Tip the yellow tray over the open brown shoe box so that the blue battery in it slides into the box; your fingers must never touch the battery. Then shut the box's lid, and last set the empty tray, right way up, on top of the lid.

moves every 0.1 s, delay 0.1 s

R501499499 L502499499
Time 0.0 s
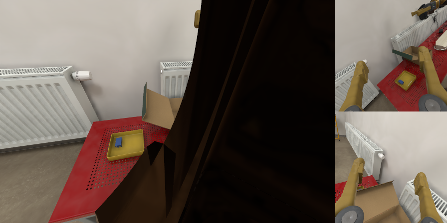C538 R521495344409507541541504591100e567417326 L424496262546507588588507453100e404451148 E443538

E510500
E531500
E556501
E568501
E557501
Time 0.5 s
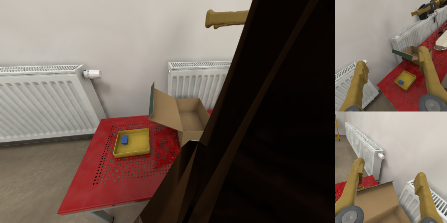C539 R529498347411507546546504589100e574420326 L429498270551507586585507449100e402454157 E448538

hold
hold
hold
hold
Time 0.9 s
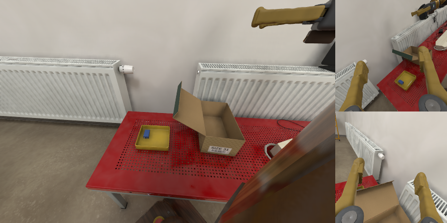C539 R553498335424507564565504576100e593420305 L438499282569507573572507431100e387454178 E460538

hold
hold
R501500499
R498503502497500497500e484496507
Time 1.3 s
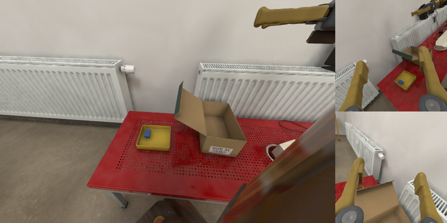C540 R555498335424507565565504576100e594420304 L439499283569507572571507430100e387454179 E460538

R494507506494499493500e468492512
R488513511490499488500e448486516
R483517514487498484500e433484516
R479520516484498481500e426482511
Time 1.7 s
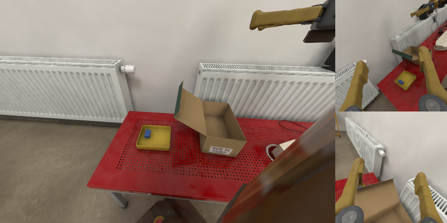C540 R553500336425514564565504576100e587418307 L439499283569507572571507430100e387454179 E460538

R476521516483498480500e424481504
R474521515483498479500e424482497
R473521514483499479500e423485492
R472521514482499479500e421489488
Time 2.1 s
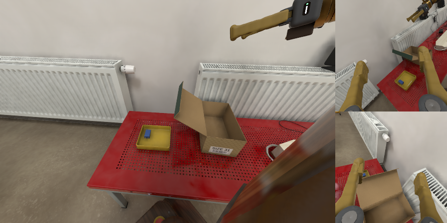C540 R546507342428540558564504577100e567412308 L439499283569507572572507430100e387454179 E460538

R471521513482500479500e420494485
R470521512482500479500
R468521510483501478494
R465521508483501478500
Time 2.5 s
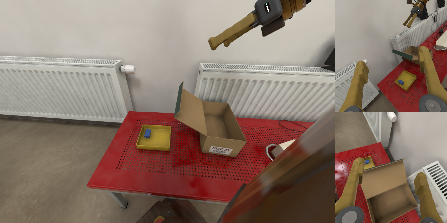C540 R536513346439564547564504577100e545409304 L439499283569507572571507430100e387454179 E460538

R462522506483502478488
R458524504483503479500e432519479
R454526501484504479490
R449530496484506480500e440528483
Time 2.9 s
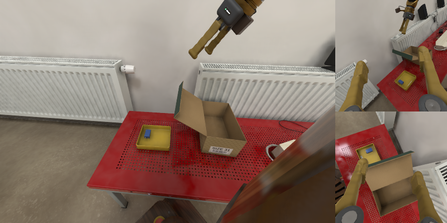C540 R525520349457584533566504575088e525410296 L439499283569507572571507430100e387454179 E460538

R444533492485509481486e450529488
R441537487488512484500e457531492
R440540483491515487485e460534495
R442544479495518492500e464536499
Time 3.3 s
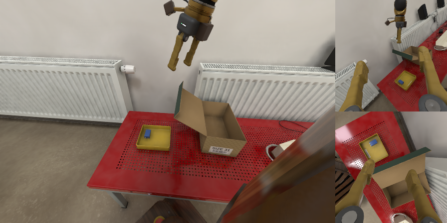C540 R508530347478596520572501570065e510416290 L439499283569507572571507430100e387454179 E460538

R444547475499520496487e467537503
R449551472502523500500e477537514
R454555470505524503491e488538527
R460557470508524505500
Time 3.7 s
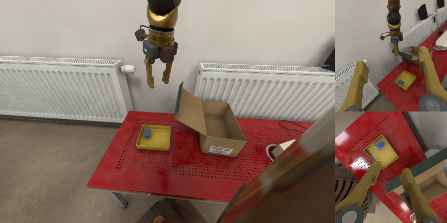C540 R491544340490598520584497554041e501424289 L439499283569507572571507430100e387454179 E460538

R463556472511524507496
R466554474514524508500
R471555476515523508500
R475556477517522507500e474580512
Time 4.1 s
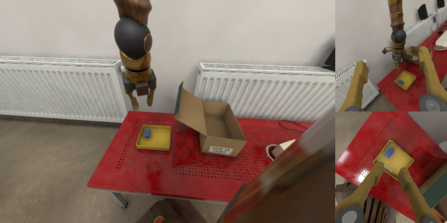C540 R477562332491595531595498532030e504436305 L439499283569507572572507430100e387454179 E460538

R479559479518521506500e473588504
R483561482519520504500e479596501 Le500503511
R487561485519518502500e484600495
R493554490517515500500e491590491
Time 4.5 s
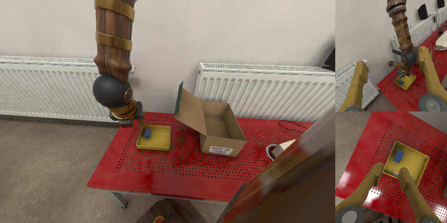C540 R469579326495587549600501509030e497459308 L439499283569507572572507430100e387454179 E460538

R497545495514512498500e497578489
R501529499e501553492
Re501533495
hold
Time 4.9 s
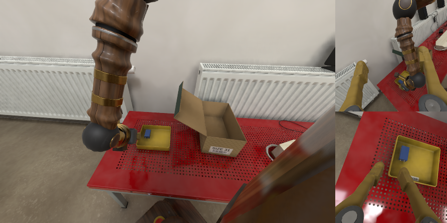C540 R466594324503578563600500495030e495483305 L439499283569507572572507430100e387454179 E460538

R502501499501500500500
R502500499
hold
R502501500500500500488
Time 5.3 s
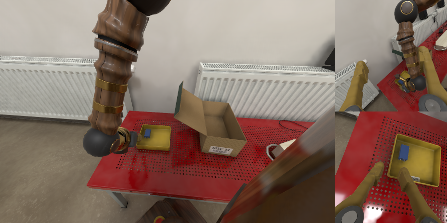C539 R466595326505577564600500493030e494485307 L439498286570507571571507430100e386454182 E460538

R501508504
R501517509499500500500
R501525513498500500500
R502528515
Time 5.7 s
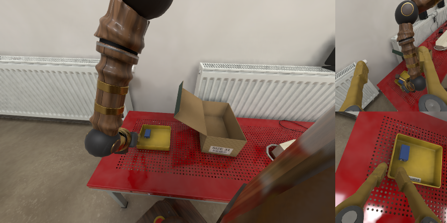C539 R466598327505577564600500493018e494487307 L439498286570507571571507430100e386454182 E460538

R502527514
R502523511
R502518509
R502514507500500501500
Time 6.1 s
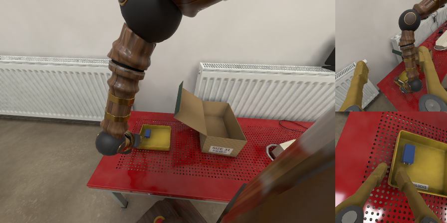C539 R466606332505578563600499493018e497495306 L439498286570507571571507430100e386454182 E460538

R502509504
hold
hold
R501499500500500500482
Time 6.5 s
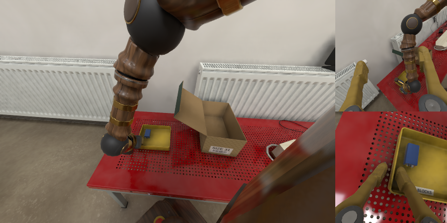C539 R466610334504578562600500493018e498499306 L439498286570507571571507430100e386454182 E460538

hold
hold
hold
hold
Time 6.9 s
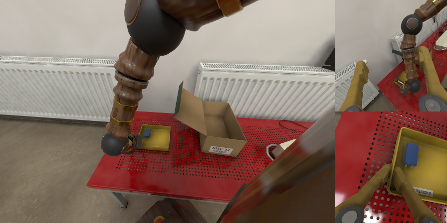C539 R466611334504578562600500493002e498499306 L439498286570507571571507430100e386454182 E460538

hold
hold
hold
R502497498
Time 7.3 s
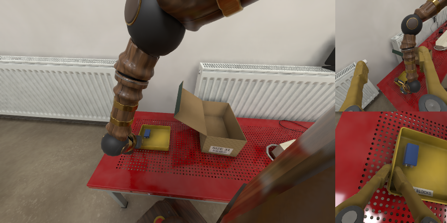C539 R466611334504578562600500493002e498499306 L439498286570507571571507430100e386454182 E460538

hold
hold
hold
hold
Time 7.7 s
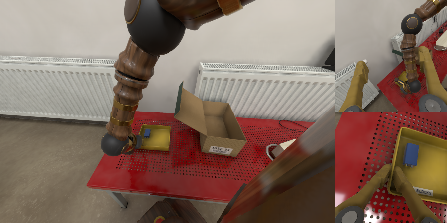C539 R466610334504578562600500493002e498499306 L439498286570507571571507430100e386454182 E460538

Re505509500
Re511513504
Re517517508
Re520520509
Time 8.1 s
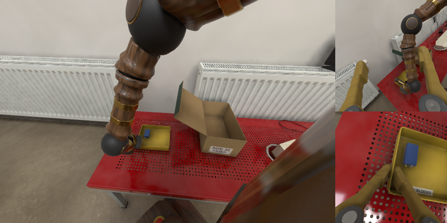C539 R466610334504578562600500493002e499499307 L439498286570507571571507430100e386454182 E460538

R501496499e521518510
R501487500
R501474501500501500500
R498457504500502500500
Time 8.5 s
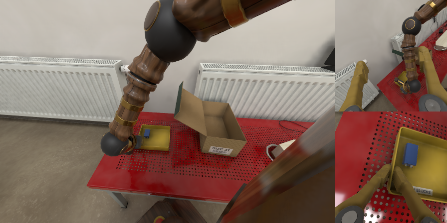C540 R467610331504578562600500493002e505503308 L439499283569507572571507430100e387454179 E460538

R496443508500504500500
R493433514500505500500
R492428518500506500500
R491426522500506499500
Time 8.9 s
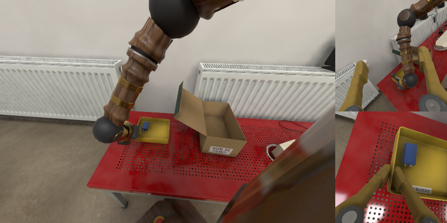C540 R465595333505578562600501491002e506491315 L439499283569507572571507430100e387454179 E460538

R492425523500506499500
R493424524500506499500
R495424524500505500500
R499424525501505500500
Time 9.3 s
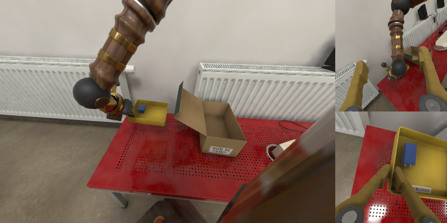C540 R462573340509579561599500485002e510475320 L439499283569507572571507430100e387454179 E460538

R502424525
R507425524500503503500
R512425524500502506500
R520428523499502510500
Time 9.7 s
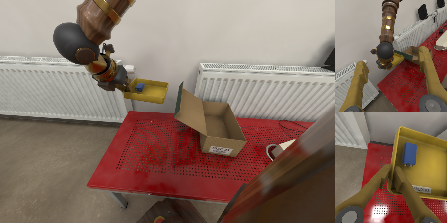C540 R462550348511578561598501481002e516459323 L439499283569507572571507430100e387454179 E460538

R529431521499501514500
R541439518499500518500
R552448514499500522500
R562463509499499524500
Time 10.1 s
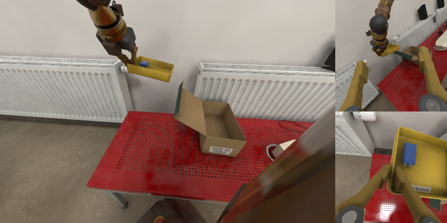C540 R469529355501580560597514480002e535445328 L439499283569507572571507430100e387454179 E460538

R569479504498498525500
R572496498498497524500
R573509494497496523500
R572520491498496522500
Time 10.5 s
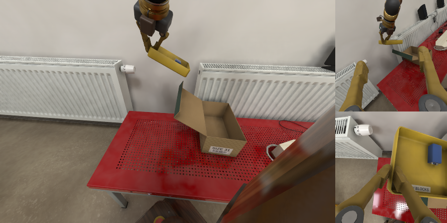C540 R489520358479578558590539481002e571445329 L439499283569507572571507430100e387454179 E460538

R570528490497496520500
R568534488498496519500
R565539488497497518500
R562542488497497517500
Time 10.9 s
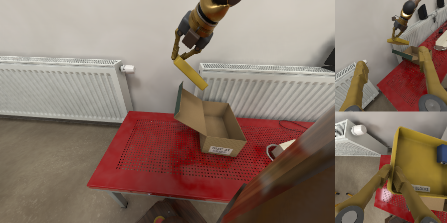C539 R510528357459573555580557483002e607469317 L438500285570507571571507430100e385456181 E460538

R558543488497497516500e545551428
R549539490498497513500
R539531492499498510500
R525519495
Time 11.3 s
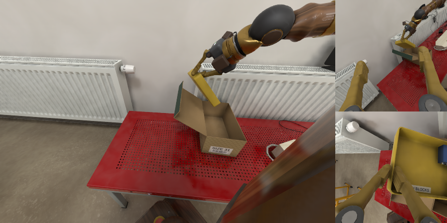C540 R528540353445566550570570484002e627489291 L439499283569507572571507430100e387454179 E460538

hold
hold
hold
hold
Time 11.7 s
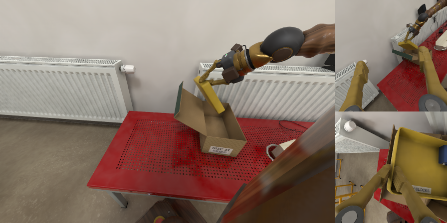C540 R534545352441564550566573485002e630489284 L439499283569507572571507430100e387454179 E460538

R502499499500500501500
R504500498499501504500
R508502496499502508500
R513505493498503514500
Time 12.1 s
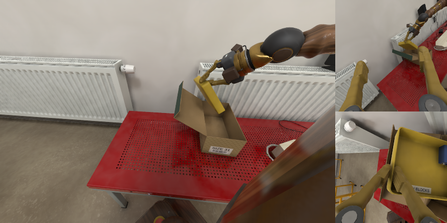C540 R534545352440563550566574485002e630490284 L439499283569507572571507430100e387454179 E460538

R518507491497504519500
R522508490497505522500
R525507491497505523500
R527507492498506524500
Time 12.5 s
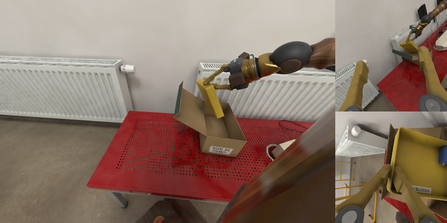C540 R538548350432554550551583480002e632490277 L439499283569507572571507430100e387454179 E460538

R529507492498506524500
R531507493499506525500
R532507493499506525500
R533506493499506525500
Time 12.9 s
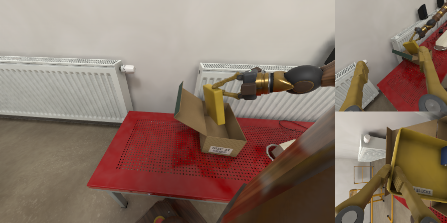C540 R546550348424537553528593475002e634486274 L439499283569507572571507430100e387454179 E460538

R534506493499506524500
R534506493500506524500
R534507494500506524500
R534507494501506525500
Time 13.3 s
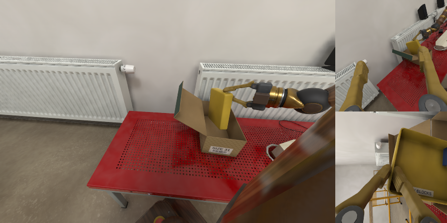C540 R556553346420517558501596473002e634486274 L439499283569507572571507430100e387454179 E460538

R535507494501506525500
R535508494502506525500
R534508494502506525500
R532510494502505524500
